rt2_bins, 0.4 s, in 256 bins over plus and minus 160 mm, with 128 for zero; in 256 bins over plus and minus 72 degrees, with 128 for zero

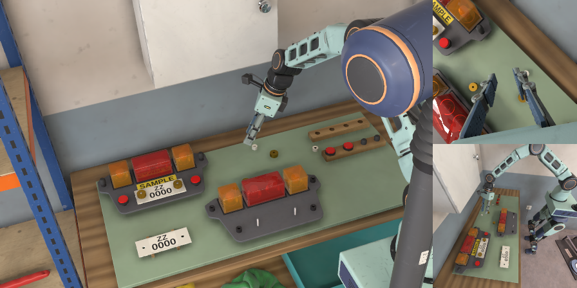R 677 156 117, 20 34 -92, 87 -49 1, 37. Base. Camera -565 561 1187, 74 -18 -64, -30 -95 -8

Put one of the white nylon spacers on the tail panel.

0 157 107 108 137 123 116 191 128 128 128
